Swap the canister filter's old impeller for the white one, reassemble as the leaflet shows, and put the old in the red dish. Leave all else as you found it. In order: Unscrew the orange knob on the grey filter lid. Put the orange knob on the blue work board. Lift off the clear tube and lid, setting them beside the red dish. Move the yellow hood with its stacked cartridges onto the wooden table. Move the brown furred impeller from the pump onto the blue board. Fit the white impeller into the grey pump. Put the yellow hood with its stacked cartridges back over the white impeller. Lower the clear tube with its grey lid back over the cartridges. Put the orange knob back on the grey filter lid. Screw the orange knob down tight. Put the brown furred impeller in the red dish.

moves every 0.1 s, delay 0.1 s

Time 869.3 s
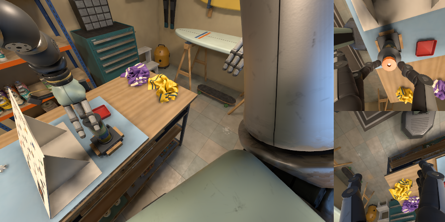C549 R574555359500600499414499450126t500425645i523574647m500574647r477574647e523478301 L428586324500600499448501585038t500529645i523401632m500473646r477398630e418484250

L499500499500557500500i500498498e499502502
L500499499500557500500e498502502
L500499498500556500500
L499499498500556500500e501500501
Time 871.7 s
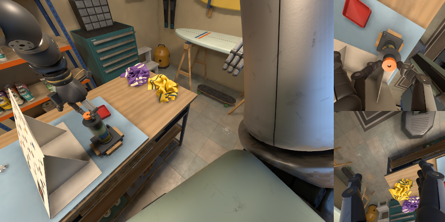C549 R574555359499600499414499450126t500425645i523574647m500574647r477574647e523478301 L427586325500600500597500478030t500526645i523398629m500478647r477398629e413487251

L501499498500440500500t500481493i500506505m500523490
L501499498500441500500i500506505r500506505
L501499498500441500500t500482493i500506505m500524490r500506505
L501498498500441500500t500483494i500506505r500507505
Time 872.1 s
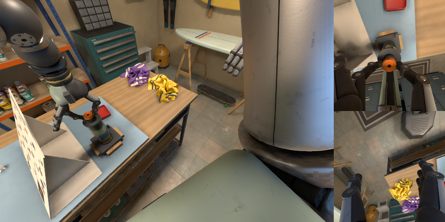C549 R574555359500600499414499450126t500425645i523574647m500574647r477574647e523478301 L427586324500600500578500562026t500523644i523403634m500479646r477404635e405494253

L501498498500441500500i500507505r500507505e497507504
L501499499500440500500
L502498499500440500500r500506503
L501498499500441500500i500504503e499503503
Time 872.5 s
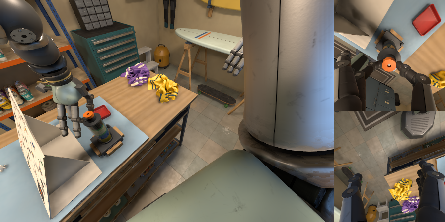C549 R574555359500600499414499450126t500425645i523574647m500574647r477574647e523478301 L427586324500600500501500600026t500523644i523411640m500479646r477411640e402498255

L501499499500441500500i500505503r500504502
L502498499500441501500i500504502r500506503e502499502
L501499500500440500500i500501500r500506503e503499502
L501499500500440500500i500501500e501501502
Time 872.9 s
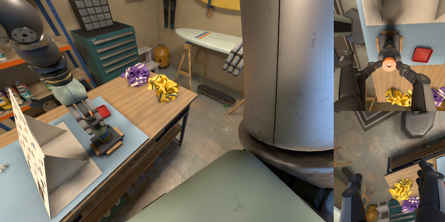C549 R574555359500600499414499450126t500425645i523574647m500574647r477574647e523478301 L428586324500600499423500564026t500523644i523415642m500479646r477418643e401499255

L501499500501440500500i500503502r500504501e502500501
L500499500500440500500e502499501
L500499500500440500500e502499501
L500499500500441500500e500501502
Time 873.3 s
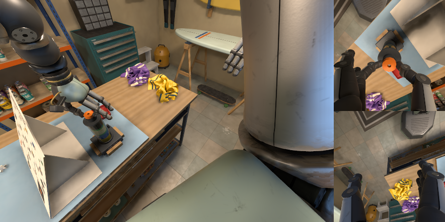C549 R574555359500600499414499450126t500425645i523574647m500574647r477574647e523478301 L428586325500600500402500480026t500523644i523417644m500479646r477423645e402499255

L499499500500440500500i500499499e501501502
L499499500500440500500e502500501
L499499499500441501500e501501501
L499499499500440500500i500502501e501500501
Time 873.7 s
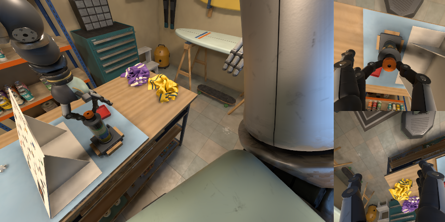C549 R574555359500600499414499450126t500425645i523574647m500574647r477574647e523478301 L428586325500600500454500411026t500523644i523417643m500479646r477423645e402498255

L499499500500440500500e500501501
L499499499500444500500
L500499499500465500500
hold
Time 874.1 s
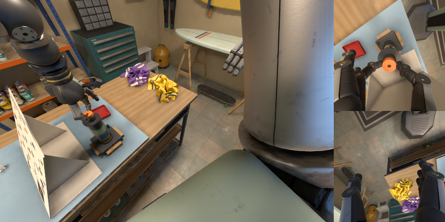C549 R574555359500600499414499450126t500425645i523574647m500574647r477574647e523478301 L428586325501600500534499406026t500523644i523419644m500479646r477423645e401500256

hold
hold
Lt500491498m500513496
L500499499500501500500t500501500m500501500
L500499499500504500500m500499500
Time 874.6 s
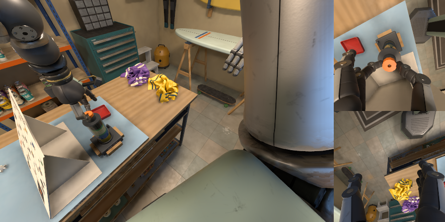C549 R574555359500600499414499450126t500425645i523574647m500574647r477574647e523478301 L428586325500600500538499407027t500524645i523419644m500479646r477423645e400500256

L499499499500510500500
L499499499501530500500t500499500m500499500e506493498
L500500499501549500500t500500499i500499499m500498500r500498499
L500499498500557500500t500502499i500497499m500496500r500497499
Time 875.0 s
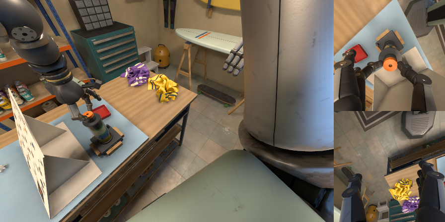C549 R574555359500600499414499450126t500425645i523574647m500574647r477574647e523478301 L428586325500600500507500400031t500526645i523419644m500478646r477423645e402499255

L500499498500560500500t500502499m500496500e511488497
L499500499500560500500t500502499i500498499
L500500498500559500500t500501500i500498498r500497498
L500499498500560500500i500493495m500499500r500488494e512488497
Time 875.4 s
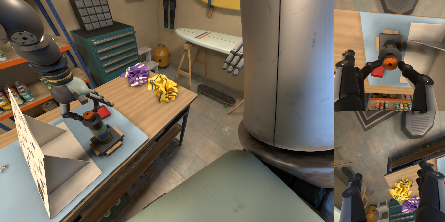C549 R574555359500600499414499450126t500425645i523574647m500574647r477574647e523478301 L428586325500600500435500424036t500528644i523416643m500475646r477420644e406494254

L500499497500560500500i500489493m500499500r500483490
L500499498500560500500i500487491r500487492e515488497
L500500498500560500500i500488491r500489492
L499499498500560500500r500493494
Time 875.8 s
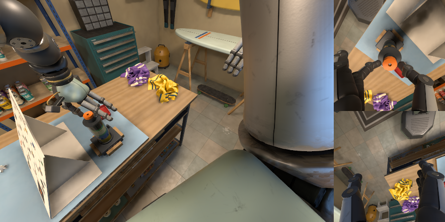C549 R574555359500600499414499450126t500425645i523574647m500574647r477574647e523478301 L428586325500600500401500514038t500529644i523405635m500473646r477405635e411489252

L500499498500558499500i500495495r500495496e515490497
L499499499500557500500r500498498
L499499498501558500500i500498498r500496497e508496499
L500499498500557500500r500497498e500501501
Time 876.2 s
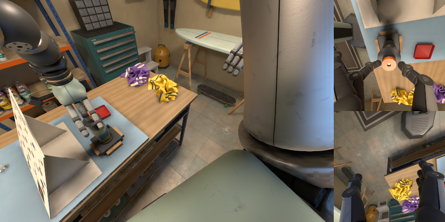C549 R574555359500600499414499450126t500425645i523574647m500574647r477574647e523478301 L428586325500600499448500585038t500529644i523399630m500473646r477399631e418484250

L499500499500556499500e498502502
L499500499500556500500e500501502
L499499498500556500500e500501501
L500499498500557500500e501500501
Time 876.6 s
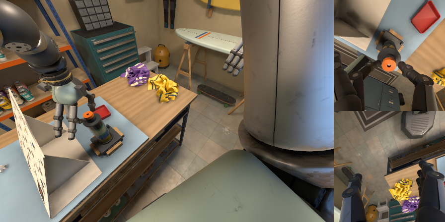C549 R574555359500600499414499450126t500425645i523574647m500574647r477574647e523478301 L427586324500600500529500596038t500529644i523397629m500473646r477398630e418484250

L500499499500557500500e502500501
L500499499500557500500e500501502
L500499499500556499500e498502502
L500500499500556499500e500501501
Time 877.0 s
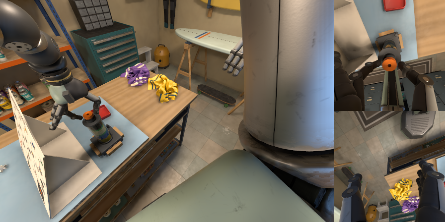C549 R574555359500600499414499450126t500425645i523574647m500574647r477574647e523478301 L427586325500600500591500541038t500529644i523397629m500473646r477398630e418484250

L499500499500556500500e501501501
L500499499501557500500
L501499499500558500500
L500499498500547500500
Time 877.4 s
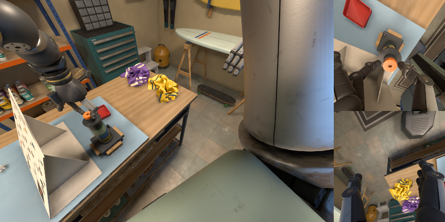C549 R574555359500600499414499450126t500425645i523574647m500574647r477574647e523478301 L428586325500600500591500458038t500529644i523397629m500473646r477398630e419483250

L500499498500524500500
hold
hold
hold
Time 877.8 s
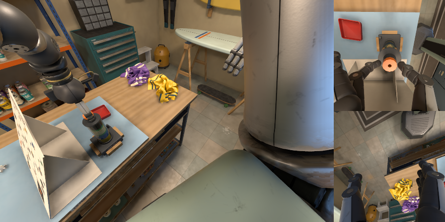C549 R574555359500600499414499450126t500425645i523574647m500574647r477574647e523478301 L427586325500600500572500431038t500529644i523397629m500473646r477398630e423481250

hold
Lt500498500m500502500
L500499498500499500500t500496500m500504500
L500499498500496500500
L500499499500490500500t500496500m500504500e490506503
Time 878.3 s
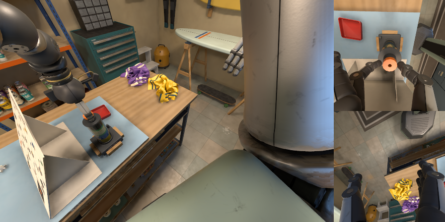C549 R574555359500600499414499450126t500425645i523574647m500574647r477574647e523478301 L427586325500600500573500432035t500528644i523397629m500475646r477398630e423481249

L500500499501471500500t500496500m500504500e475514506
L499500499501451500500m500504500e465522508
L499499498500442500500i500501501m500505499
L499499498500440500500t500492497i500504503m500514495r500502502
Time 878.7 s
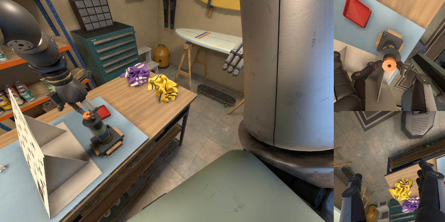C549 R574555359500600499414499450126t500425645i523574647m500574647r477574647e523478301 L427586325500600500598500478029t500525645i523397629m500478647r477398630e414487251

L500499498500441500500t500485495i500506505m500522491r500505504
L501499498500441500500t500483494i500506505m500523490r500508506
L501499498500441500500t500483494i500506505m500524490r500507506
L501499498500440500500i500506505r500507505
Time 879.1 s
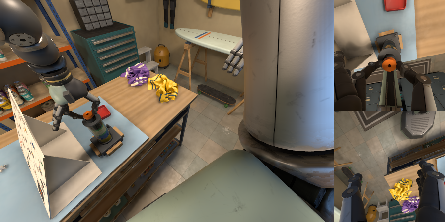C549 R574555359500600499414499450126t500425645i523574647m500574647r477574647e523478301 L427586324500600500579500562026t500523644i523403634m500480646r477405635e407493253

L501499498500441500500i500507505r500507504e494509505
L502498499500441500500i500507504r500507504
L502498499500441500500i500507504r500507504
L501499499500440500500i500507504m500525490r500507504e497506504
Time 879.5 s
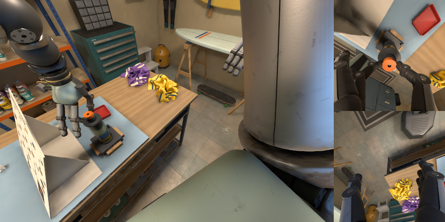C549 R574555359500600499414499450126t500425645i523574647m500574647r477574647e523478301 L428586324500600500513500599026t500523644i523410639m500480646r477412640e403497254

L501499499500441500500i500507504r500507504e501501502
L502498500500441500500i500507504e502500502
L502498500500440500500i500506503r500504502e501501502
L501499500500440500500e501501502
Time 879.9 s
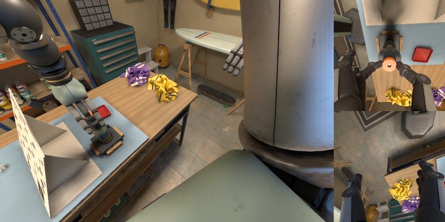C549 R574555359500600499414499450126t500425645i523574647m500574647r477574647e523478301 L428586324500600500423501564026t500523644i523419644m500480646r477420644e402499255

L500499500500440500500e502499501
L500499500500441500500e501500502
L500499500500441501500e502499501
L500499500500440501500e500502502
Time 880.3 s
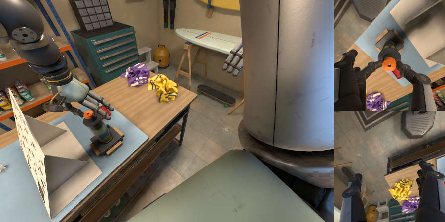C549 R574555359500600499414499450126t500425645i523574647m500574647r477574647e523478301 L428586325500600499402500480026t500523644i523422645m500480646r477421645e402499255

L499499500500440500500e501500501
L499499500501440500500e499502501
L499499499501440500500e501500500
L499499499500441500500
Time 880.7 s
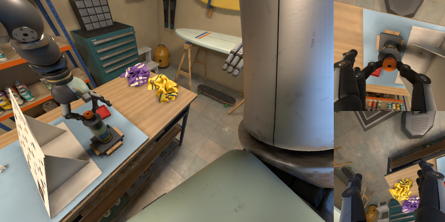C549 R574555359500600499414499450126t500425645i523574647m500574647r477574647e523478301 L428586325500600500454500411026t500523644i523422645m500480646r477421645e402499256

L499498500500441500500e502500502
L499499499500444500500
L500499498500465500500e500501502
L500499499500487500500
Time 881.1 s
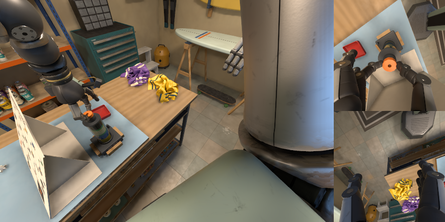C549 R574555359500600499414499450126t500425645i523574647m500574647r477574647e523478301 L428586325500600500534500406026t500523644i523422645m500480646r477421645e401499256

hold
hold
Lt500488496m500518493r500501500
L499499499500501500500t500496499m500506498
L499499499500504500500t500501500m500499500r500499500
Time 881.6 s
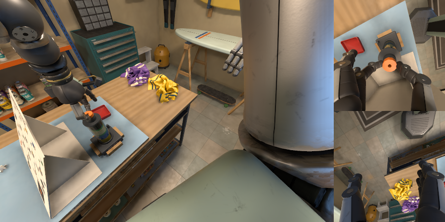C549 R574555359500600499414499450126t500425645i523574647m500574647r477574647e523478301 L428586325500600500538500407026t500524644i523422645m500480646r477422645e401499256

L500499498500510500500r500499500
L500499498500529500500m500499500
L500499498500548500500t500500499m500499500
L500499499500557500500t500502500m500497500e510489496
